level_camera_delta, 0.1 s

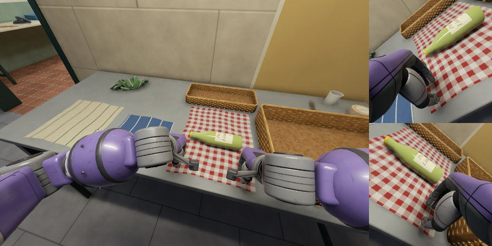R 182 417 214, 1 100 0, 25 0 97, 26, tips 15 26 124, 21 67 125, 4 67 125, -13 68 122. L -19 417 266, 0 100 0, -25 0 -97, 26, tips 15 -26 124, 21 -67 125, 4 -68 125, -12 -68 122. Base. Head 14 43. Camera 470, 0 68 73, 100 0 0

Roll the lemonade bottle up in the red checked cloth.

R500507501500500500501t500499500i500500499m500500500r500500500 L500507501t500500500i500501500m500501500 B500500500
